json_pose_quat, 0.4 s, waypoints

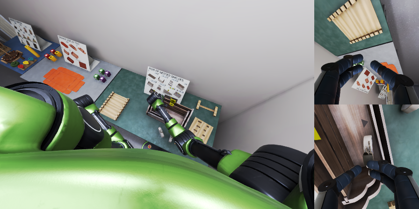R 477 82 154, -2 2 -100, -88 47 2, 12, tips 0 -19 146, 12 9 141, -12 13 143. L 298 573 318, 46 30 -84, -68 73 -11, 14, tips 0 16 145, 12 -16 147, -12 -15 147. Base. Camera 86 13 1022, 42 9 -90, 21 -98 0
{"right": {"position": [0.477, 0.082, 0.154], "rotation": [0.003, 0.515, -0.857, -0.011], "gripper": 0.012, "thumb": [0.000, -0.019, 0.146], "index": [0.012, 0.009, 0.141], "middle": [-0.012, 0.013, 0.143]}, "left": {"position": [0.298, 0.573, 0.318], "rotation": [0.279, -0.365, 0.887, 0.052], "gripper": 0.014, "thumb": [0.000, 0.016, 0.145], "index": [0.012, -0.016, 0.147], "middle": [-0.012, -0.015, 0.147]}, "base": [0.000, 0.000, 0.000]}

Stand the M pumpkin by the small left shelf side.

{"right": {"position": [0.476, 0.080, 0.140], "rotation": [0.005, 0.514, -0.858, -0.009], "gripper": 0.007, "thumb": [0.000, -0.011, 0.146], "index": [0.012, 0.012, 0.146], "middle": [-0.012, 0.012, 0.147]}, "left": {"position": [0.301, 0.573, 0.317], "rotation": [0.278, -0.365, 0.887, 0.053], "gripper": 0.015}, "base": [0.000, 0.000, 0.001]}
